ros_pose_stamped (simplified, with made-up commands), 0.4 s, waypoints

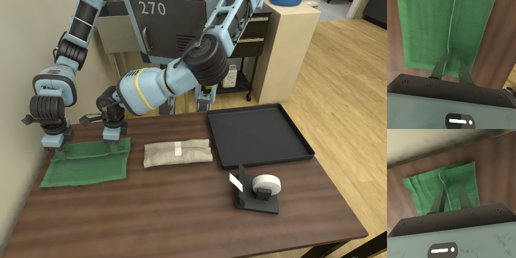R 485 -287 40, 8 -20 -98, -92 -40 1, 31. L 409 -122 42, 9 -21 -97, -92 -39 0, 32. Base. Camera 802 310 623, -68 -22 -70, -29 96 -2
right_pose: {position: {x: 0.4851, y: -0.2866, z: 0.0396}, orientation: {x: 0.832, y: -0.544, z: 0.087, w: 0.063}}
right_gripper: {position: 0.0306}
left_pose: {position: {x: 0.4094, y: -0.1223, z: 0.0418}, orientation: {x: 0.828, y: -0.549, z: 0.097, w: 0.062}}
left_gripper: {position: 0.0315}
base: {forward: 0.0000, left: 0.0000, turn_left: 0.000}

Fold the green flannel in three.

right_pose: {position: {x: 0.5840, y: -0.2427, z: 0.0723}, orientation: {x: 0.832, y: -0.544, z: 0.087, w: 0.063}}
right_gripper: {position: 0.0383}
left_pose: {position: {x: 0.5163, y: -0.0760, z: 0.0717}, orientation: {x: 0.828, y: -0.549, z: 0.096, w: 0.063}}
left_gripper: {position: 0.0375}
base: {forward: -0.0002, left: 0.0001, turn_left: 0.000}
